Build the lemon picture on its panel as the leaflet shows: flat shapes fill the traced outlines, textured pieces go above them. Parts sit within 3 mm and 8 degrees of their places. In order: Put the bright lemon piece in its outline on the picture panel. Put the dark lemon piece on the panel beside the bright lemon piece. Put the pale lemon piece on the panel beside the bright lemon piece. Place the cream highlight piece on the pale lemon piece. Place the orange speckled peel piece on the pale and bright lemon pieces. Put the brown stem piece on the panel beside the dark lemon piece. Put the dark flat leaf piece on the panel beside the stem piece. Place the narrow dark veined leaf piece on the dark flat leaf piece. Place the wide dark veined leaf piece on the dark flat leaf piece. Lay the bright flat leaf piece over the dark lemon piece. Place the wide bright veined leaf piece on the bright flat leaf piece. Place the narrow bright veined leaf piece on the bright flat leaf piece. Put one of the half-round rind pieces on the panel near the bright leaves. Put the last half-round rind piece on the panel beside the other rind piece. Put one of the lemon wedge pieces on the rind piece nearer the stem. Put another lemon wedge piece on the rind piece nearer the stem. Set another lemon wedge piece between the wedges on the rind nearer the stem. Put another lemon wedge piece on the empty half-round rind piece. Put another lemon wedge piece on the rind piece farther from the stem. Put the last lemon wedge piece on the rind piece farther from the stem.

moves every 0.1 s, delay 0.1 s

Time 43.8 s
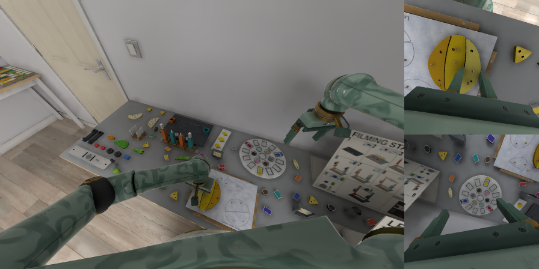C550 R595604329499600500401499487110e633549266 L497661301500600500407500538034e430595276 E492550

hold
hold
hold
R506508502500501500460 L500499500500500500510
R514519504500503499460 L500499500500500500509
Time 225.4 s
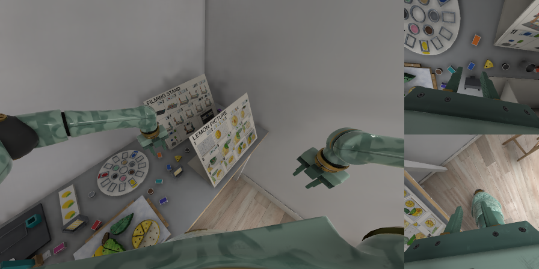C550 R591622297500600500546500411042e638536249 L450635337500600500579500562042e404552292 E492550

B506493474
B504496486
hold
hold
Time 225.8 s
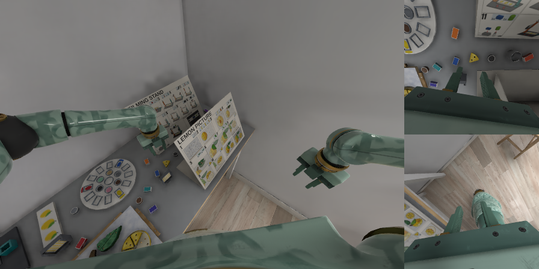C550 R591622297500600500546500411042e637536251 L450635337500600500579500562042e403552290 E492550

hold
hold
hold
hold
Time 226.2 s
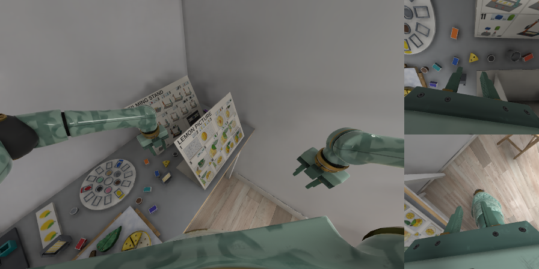C550 R592622297500600500546500411042e638536251 L450635337500600500579500562042e403552290 E492550

hold
L501509499500500500509
L503520500
L504530501
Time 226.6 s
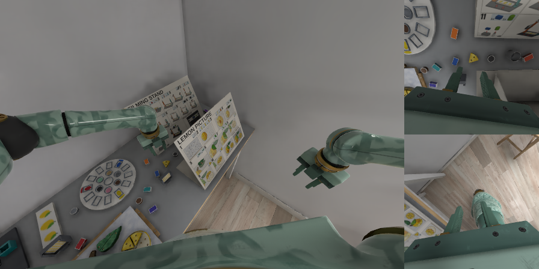C550 R592622297500600500546500411042e638536251 L450637337500600500579500562051e404555291 E492550

L504534502
L503529502501501500500
L503519502
L502511501
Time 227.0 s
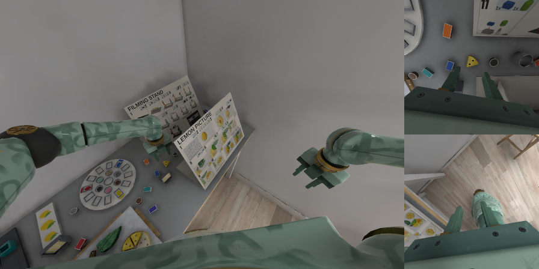C550 R592622297500600500546500411042e638536251 L451649338500600499579500561051e408561290 E492550

L501508500
L500505500
L500503500
hold
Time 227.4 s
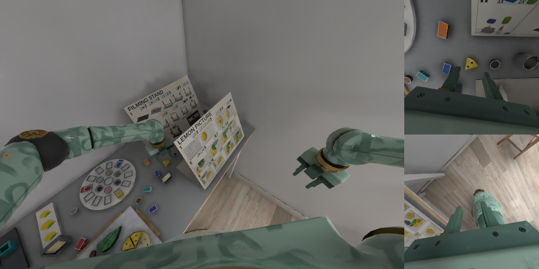C550 R592622297500600500546500411042e638536251 L452653338500600500579500561051e410564290 E492550

hold
hold
L500506500500499500500
L500513500
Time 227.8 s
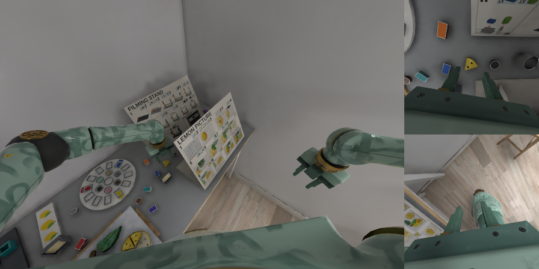C550 R592622297500600500546500411042e638536251 L452654338500600500579500561051e410564290 E492550

L500519499500499500500
L499521500
L500519500
L500515500
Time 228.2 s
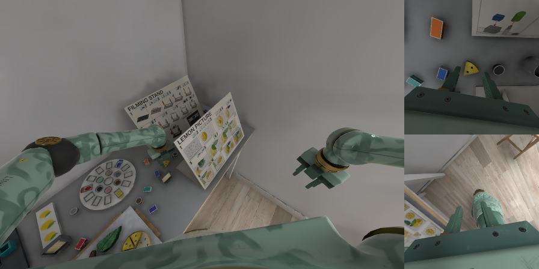C550 R592622297500600500546500411042e638536251 L452663338500600500578500562051e415571289 E492550

L500510499
L500505500
L500502500
hold
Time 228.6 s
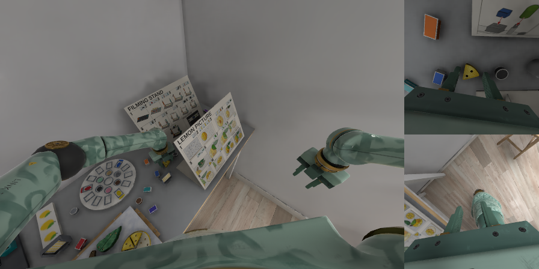C550 R592622297500600500546500411042e638536251 L452666338500600500578500562051e416573289 E492550

hold
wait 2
L500500499500499500470
hold
L500500500500500500500
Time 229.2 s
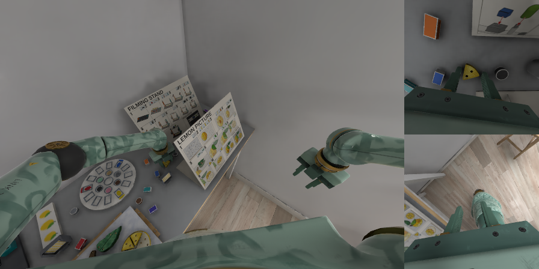C550 R592622297500600500546500411042e638536251 L452666338500600500578500563034e416573289 E492550

hold
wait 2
L500496499
L500491499
L497485498500498500500e491487503
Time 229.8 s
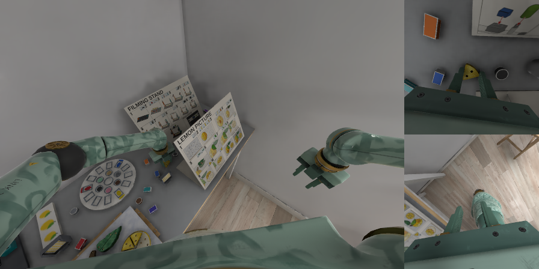C550 R592622297500600500546500411042e638536251 L452665338500600500578500562034e415572289 E492550

L492480495500494500500
L484473488500486500500
L476464480499476500500
L471462475499467500500
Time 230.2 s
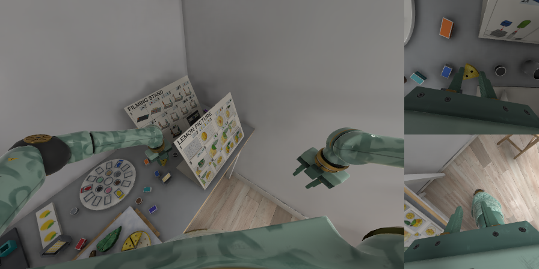C550 R591622297500600500546500411042e638536251 L447655334500600501568499573034e403562287 E492550

L471468472499463500500
L474478471499462500500
L477486470499462500500
L480492470499462500500e477486482
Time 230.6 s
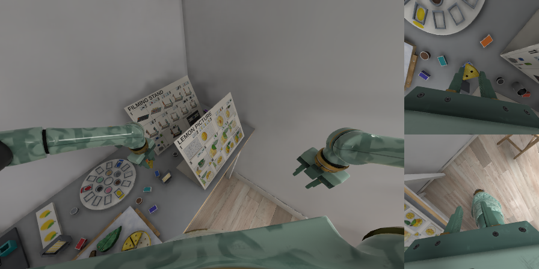C550 R592622297500600500546500411042e638536251 L436643323500600501521499598034e388553279 E492550

L482495471499461500500
L484499471499461500500
L486502471499462500500
L488504473499464500500
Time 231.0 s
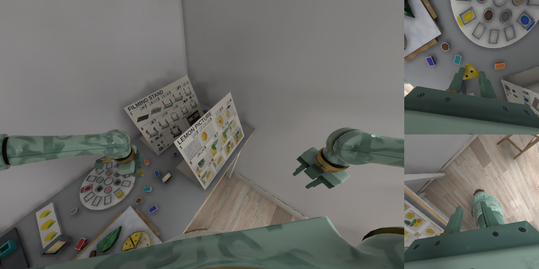C550 R592622297500600500546500411042e638536251 L429642311500600501465499594034e380550271 E492550

L489505476499467501500
L492506481500474501500
L494505486500483500500
L496503492500490500500
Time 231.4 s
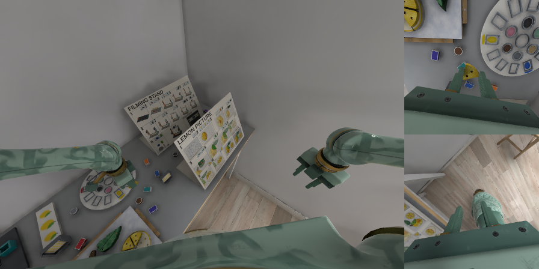C550 R592622297500600500546500411042e638536251 L425644302500600500431500573034e377551266 E492550

hold
hold
hold
B499501499
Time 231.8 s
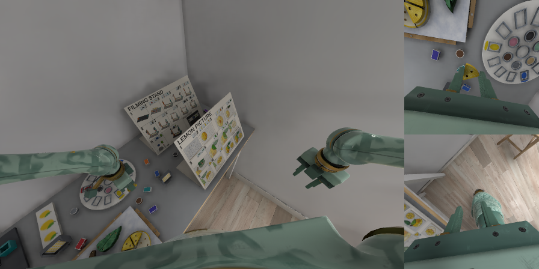C550 R592622297500600500546500411042e638536251 L424644300500600500425500566034e376551265 E492550

L500500499 B496503498
L500500499 B492506497
B488509496
B484512494
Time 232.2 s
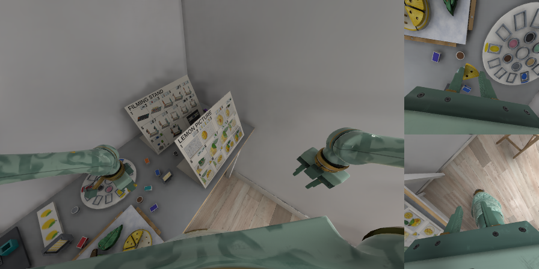C550 R591622297500600500546500411042e638536251 L424645300500600500425500566034e375551264 E492550

B480516492
B476519490
B472522489
B469524488
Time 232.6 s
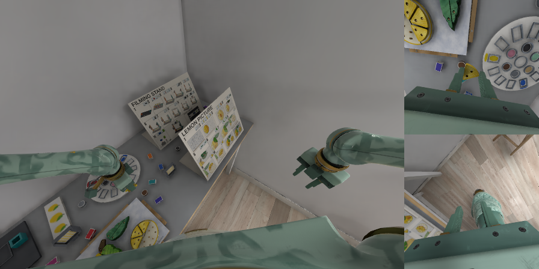C550 R592622297500600500546500411042e639536253 L424645300500600500425500566034e376551265 E492550

B467526486
B464529485
B461531485
B459532484
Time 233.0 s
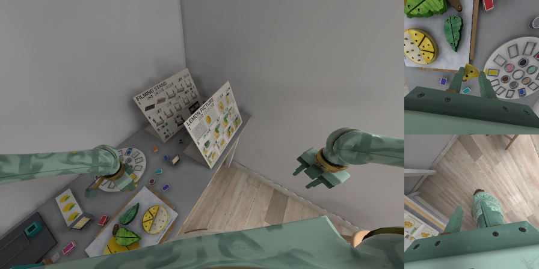C550 R591622297500600500546500411042e639536254 L424645300500600500425500566034e376551266 E492550

B458533483
B457534483
B456535483
B456535482
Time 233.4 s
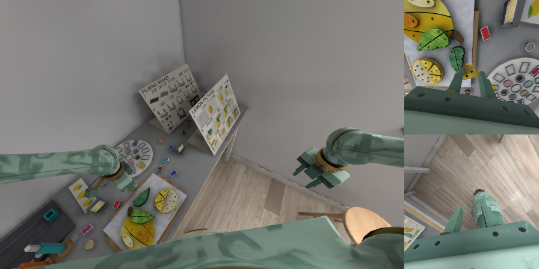C550 R591622297500600500546500411042e639536254 L424645300500600500425500566034e377551266 E492550

B456535482
B457535483
B458534483
B459532483
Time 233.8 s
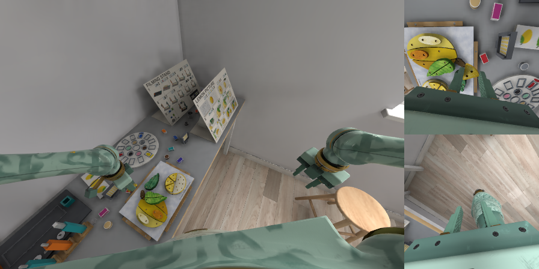C550 R592622297500600500546500411042e638536251 L424645300500600500425500566034e376551265 E492550

B461531484
B463530486
B465527487
B468524487
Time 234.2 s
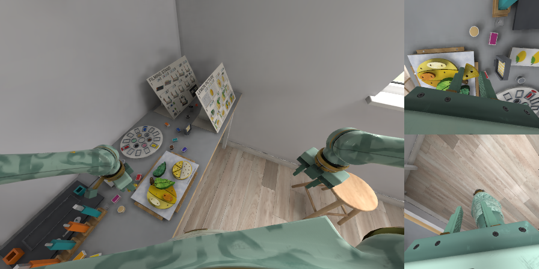C550 R592622297500600500546500411042e638536251 L425645300500600500425500566034e376551265 E492550

B471523488
B475520490
B479517492
B482514493
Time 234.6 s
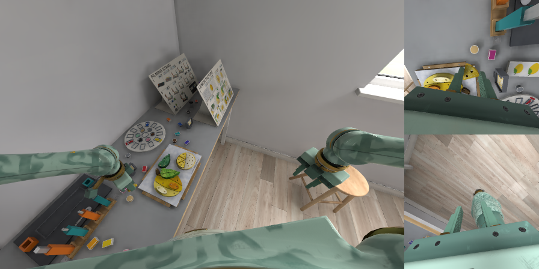C550 R592622297500600500546500411042e638536251 L425645300500600500425500566034e376551265 E492550

B486510495
B491507496
B495504498
hold
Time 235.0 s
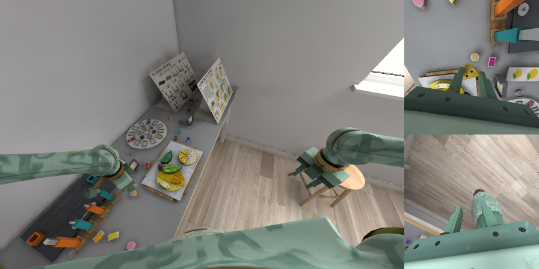C550 R592622297500600500546500411042e638536252 L424644300500600500425500566034e376551265 E492550

hold
hold
hold
hold
L509500508500493500500
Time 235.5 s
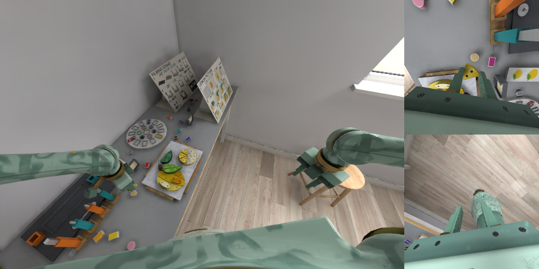C550 R592622297500600500546500411042e638536251 L424645300500600500425500566034e376551265 E492550

L519500516500485500500
L531500522500476500500
L539500526500469500500
L542499527501464500500
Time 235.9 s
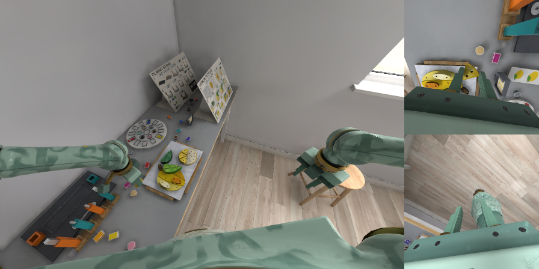C550 R592622297500600500546500411042e638536251 L432645306500600500413500550034e381553272 E492550

L543499527501463500500
L542499527501464500500
L542500527501464500500
L542500528501463500500
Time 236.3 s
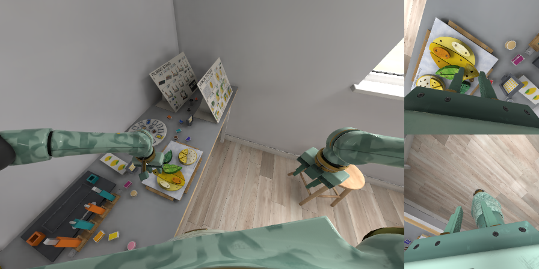C550 R592622297500600500546500411042e638536251 L452645319499600500400499492034e401556288 E492550

L543500528501463500500e544502522
L542502527501464500500e546503519
L541506526501464500500e547506514
L538511524501467500500
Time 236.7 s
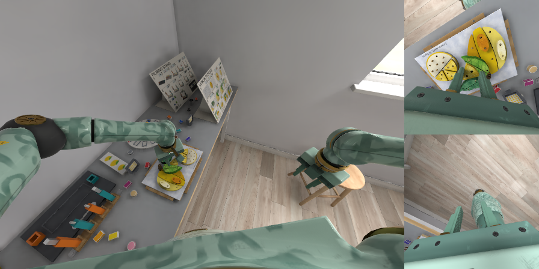C550 R592622297500600500546500411042e638536251 L468645329499600499415499447034e415557295 E492550

L532516520502472500500
L522516514502481499500
L512514508501489499500
L504510504501495500500
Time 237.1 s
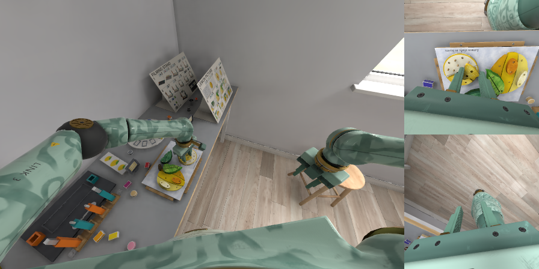C550 R591622297500600500546500411042e638536251 L481651338500600499443499418034e433562297 E492550

L501508501
L499505500
L499503500
L499501500
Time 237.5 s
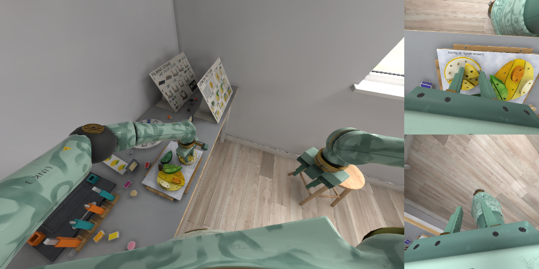C550 R591622297500600500546500411042e638536251 L483655339500600500447500415034e437565296 E492550

hold
hold
L500502499
L501504498
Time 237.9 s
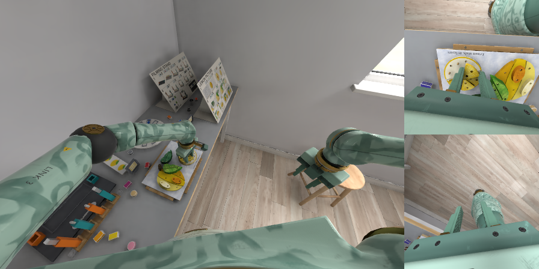C550 R592622297500600500546500411042e638536251 L483656339500600500447500415034e437566296 E492550

L501504498
L500504499
L500504500
L499503500
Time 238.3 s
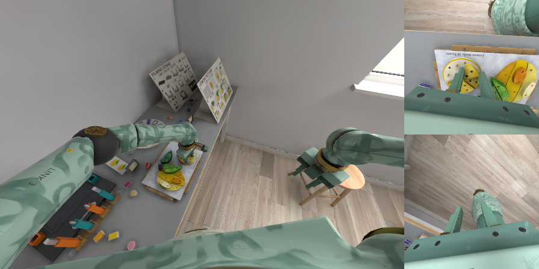C550 R592622297500600500546500411042e638536251 L483658339500600500447500415034e437567296 E492550

L499502500
L498502500
L499502500
hold
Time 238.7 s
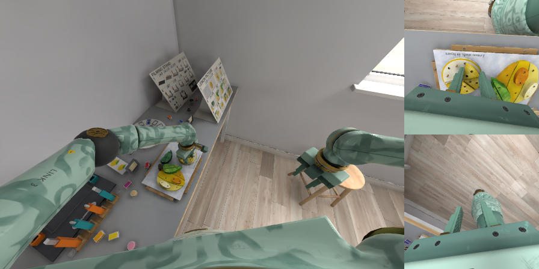C550 R592622297500600500546500411042e638536251 L483659339500600500447500415034e438568296 E492550

L500500500
hold
hold
L500500500500500500510
L500500500500500500508
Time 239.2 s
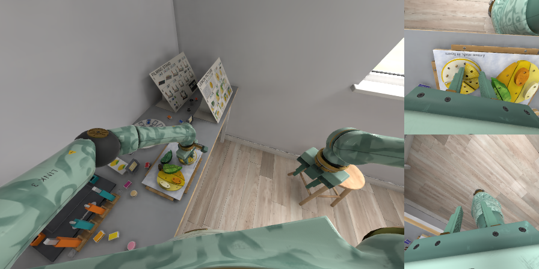C550 R592622297500600500546500411042e638536251 L483659339500600500447500415043e438568295 E492550

hold
hold
L500499499
L499494499
L499488500
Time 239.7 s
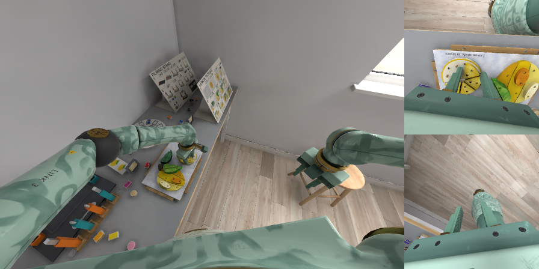C550 R592622297500600500546500411042e638536251 L483659339500600500447500415042e437567296 E492550

L500486500500501500500
L500485499500503500500
L500481500500505500500
L500479500499506500500
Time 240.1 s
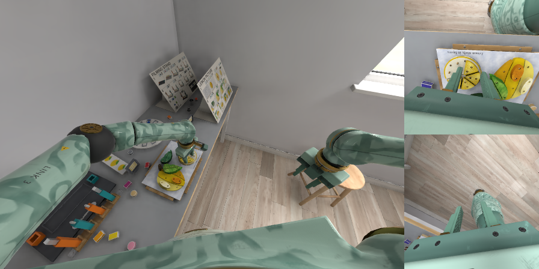C550 R592622297500600500546500411042e638536251 L483654339500600500445500416042e435564297 E492550

L500482500499505500500
L500489499500504500500
L499494500
hold
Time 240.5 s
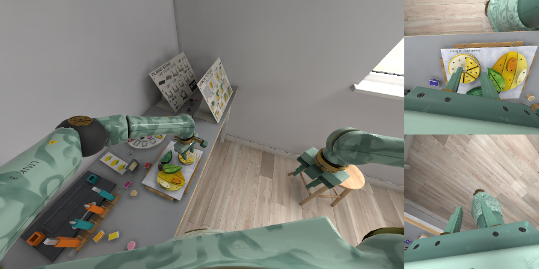C550 R592622297500600500546500411042e638536251 L483646339500600500439500421042e432560298 E492550

hold
hold
B498502505
B493508518
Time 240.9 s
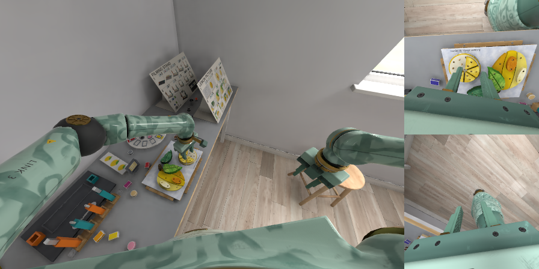C550 R591622297500600500546500411042e638536251 L482646339500600500439500421042e432560298 E492550

B486515536
B480520551
B476523559
B476524559
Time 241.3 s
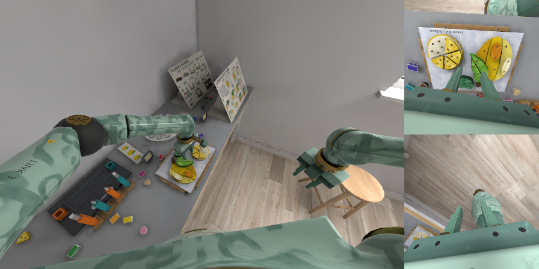C550 R592622297500600500546500411042e640536249 L482646339500600500439500421042e436560301 E492550

B479521552
B485515538
B492508520
hold
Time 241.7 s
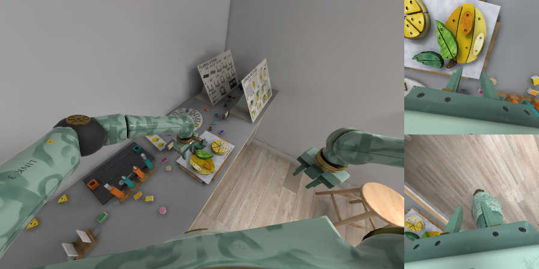C550 R592622297501600500546500411042e639536251 L483646339500600500439501421042e433560298 E492550

hold
L501500500
hold
hold
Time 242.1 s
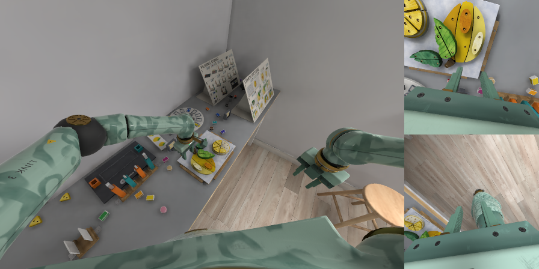C550 R591622297500600500546500411042e638536251 L482646339500600500439500421042e432560298 E492550

hold
hold
L492495491500500500509
L482491480
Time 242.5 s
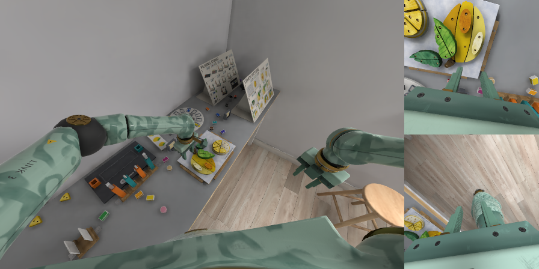C550 R591622297500600500546500411042e638536251 L482646338500600500439500421042e432560298 E492550

L469489469500501500500
L459488461
L455490457499501500500
L454493455499502500500
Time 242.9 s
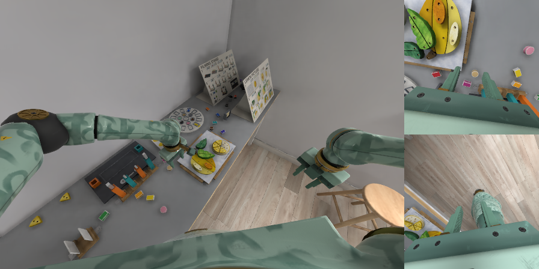C550 R592622297500600500546500411042e638536251 L469641325500600501438501422051e416554296 E492550

L455496453
L455497453499501500500
L455499453
L455499454498502500500
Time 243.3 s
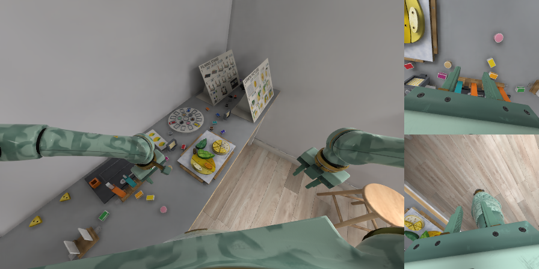C550 R592622297500600500546500411042e638536251 L450640306500600501436501423051e394550285 E492550

L454499455
L453499456499502500500
L451500458e461501437
L448500461500502501500
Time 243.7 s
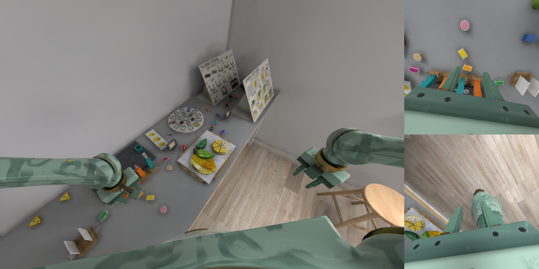C550 R592622297500600500546500411042e638536251 L428639285501600500434501425051e371548258 E492550

L446500466e474497428
L444500472499502500500e483495430
L440501480e490492437
L438501487500501500500e495490448
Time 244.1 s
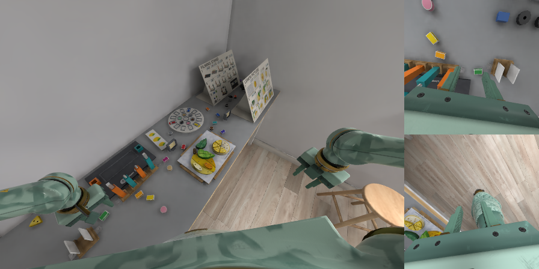C550 R592622297500600500546500411042e638536251 L407640274501600500432500427051e364547235 E492550

L438501496500501501500
L438502504
L438504511
L439506517
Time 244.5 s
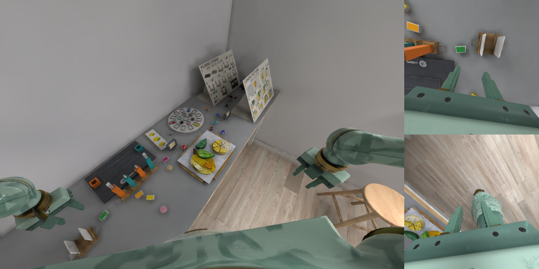C550 R592622297500600500546500411042e638536251 L380640273500600500432500427051e363543218 E492550

L442510523
L445513526
L453517526
L461518524
